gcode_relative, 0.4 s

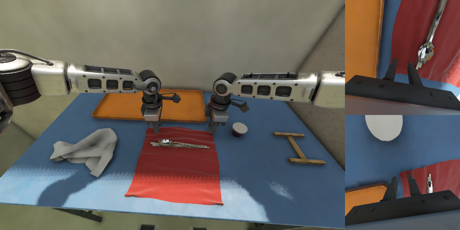R 481 -148 35, -2 0 -100, -100 1 2, 28. L 466 81 46, -2 -5 -100, -100 1 2, 28. Base. Camera 121 4 467, 70 3 -71, 4 -100 0

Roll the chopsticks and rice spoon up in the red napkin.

T1 G91 G1 X-0.3 Y2.3 Z-18.5
T2 G91 G1 X23.6 Y32.2 Z-29.8 A2.1 B0.1 C0.0 S28.4
